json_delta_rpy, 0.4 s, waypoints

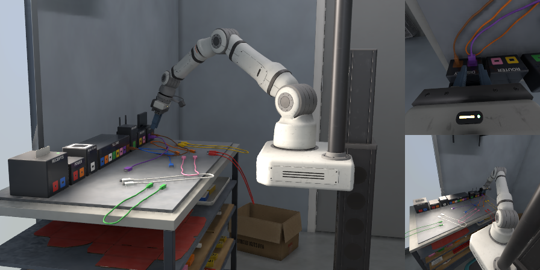R 702 -386 87, 36 -1 -93, -1 100 -1, 27. Base. Camera -19 1758 434, 22 -96 -17, -97 -23 0

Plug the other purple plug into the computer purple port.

{"arm": {"position": {"x": -16.3, "y": 75.3, "z": 43.0}, "rotation": {"roll": -0.1, "pitch": -0.1, "yaw": 13.1}, "grip": 0.30}}
